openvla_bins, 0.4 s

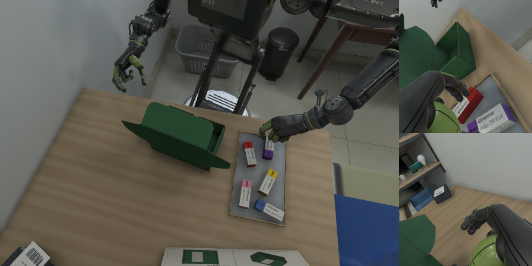R -232 -168 776, 33 94 5, -92 33 -19, 57, tips 15 11 124, 23 82 126, 6 83 125, -10 41 66, -22 39 60. L 264 16 792, -15 58 80, 98 22 2, 56, tips 15 -11 124, 24 -82 125, 6 -82 125, -10 -40 66, -22 -39 59. Base. Camera 798, 2 -46 -89

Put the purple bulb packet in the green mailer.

128 128 128 128 130 127 150 128 128 128 128 128 128 128 128 128 128 128 128 128 128 128 133 131 128 129 128 132 151 128 128 128 128 128 128 128 128 128 128 128 128 128 128 128 128 128 128
